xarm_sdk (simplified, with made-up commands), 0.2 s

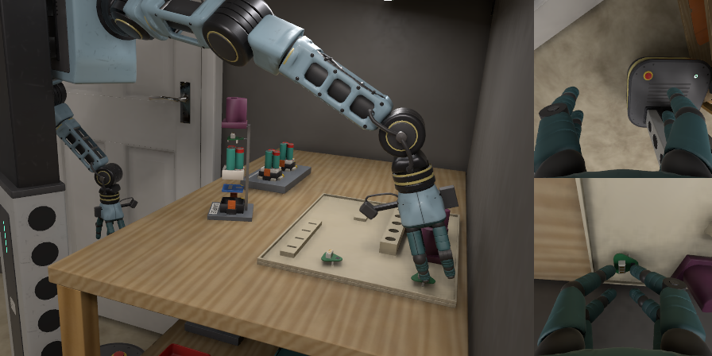R 281 -808 899, 20 -28 -94, 82 58 0, 18, tips 19 -17 131, 19 17 131, -19 17 131, -19 -17 131. L 182 248 588, 0 0 -100, 0 -100 0, 112, tips 19 66 131, 19 -66 131, -19 -66 131, -19 66 131. Base. Camera -372 -1151 1224, 63 73 -27, 77 -64 5
right.set_servo_cartesian([281.1, -807.8, 899.0, 179.9, 19.9, 125.2])
right.set_gripper_position(135)
right.move_thumb(18.8, -17.1, 131.2)
right.move_index(18.6, 16.9, 131.3)
right.move_middle(-18.6, 17.1, 131.4)
right.move_ring(-18.6, -17.3, 131.0)
left.set_servo_cartesian([181.7, 248.3, 587.9, -180.0, 0.1, 0.0])
left.set_gripper_position(850)
left.move_thumb(18.6, 66.1, 131.1)
left.move_index(18.6, -66.1, 131.0)
left.move_middle(-18.6, -66.1, 131.0)
left.move_ring(-18.6, 66.1, 131.0)
base.move(0.0, 0.0, 0.0)

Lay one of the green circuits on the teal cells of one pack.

right.set_servo_cartesian([281.4, -807.8, 896.1, 179.9, 20.0, 125.2])
right.set_gripper_position(61)
right.move_thumb(18.8, -12.1, 131.2)
right.move_index(18.6, 11.9, 131.3)
right.move_middle(-18.6, 11.1, 131.4)
right.move_ring(-18.6, -12.3, 131.0)
left.set_servo_cartesian([181.6, 248.3, 587.9, -180.1, 0.1, 0.0])
base.move(0.2, 0.1, 0.0)
